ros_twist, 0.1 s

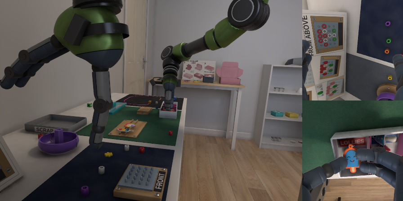R 369 -348 30, 0 -1 -100, 9 -100 1, 13, tips 0 -16 129, 12 13 130, -12 17 132. L 451 265 162, 50 0 -87, -87 0 -50, 126, tips 0 75 145, 12 -74 147, -12 -74 147. Base. Camera 257 520 233, 21 -96 -19, -97 -22 4

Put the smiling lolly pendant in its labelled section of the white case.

right_twist: {linear: {x: 0.000, y: 0.000, z: 0.000}, angular: {x: 0.00, y: 0.00, z: 0.00}}
right_gripper: {position: 0.010}
right_thumb: {thumb_x: 0.000, thumb_y: -0.021, thumb_z: 0.014}
right_index: {index_x: 0.000, index_y: 0.000, index_z: 0.000}
right_middle: {middle_x: 0.000, middle_y: 0.027, middle_z: 0.017}
left_twist: {linear: {x: 0.000, y: 0.000, z: 0.000}, angular: {x: 0.00, y: 0.00, z: 0.00}}
left_gripper: {position: 0.126}
left_thumb: {thumb_x: 0.000, thumb_y: 0.000, thumb_z: 0.000}
left_index: {index_x: 0.000, index_y: 0.000, index_z: 0.000}
left_middle: {middle_x: 0.000, middle_y: 0.000, middle_z: 0.000}
cmd_vel: {linear: {x: 0.000, y: 0.000}, angular: {z: 0.00}}
